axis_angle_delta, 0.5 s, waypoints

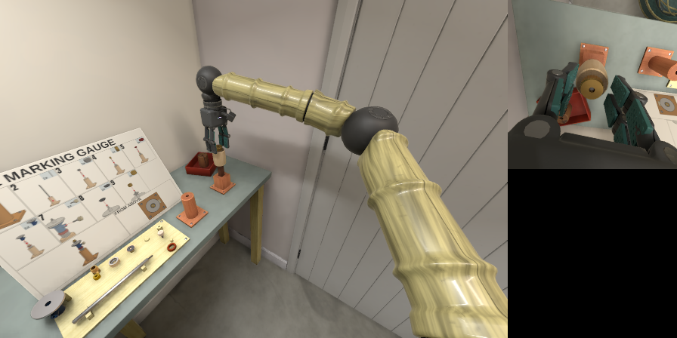R 774 196 212, 1 0 -100, -80 60 -1, 50. Base. Camera 139 6 536, 83 6 -56, 8 -100 0

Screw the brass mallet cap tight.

position: -0.1 0.1 0.1; gripper: 1.0
base: 0.0 0.0 0.0
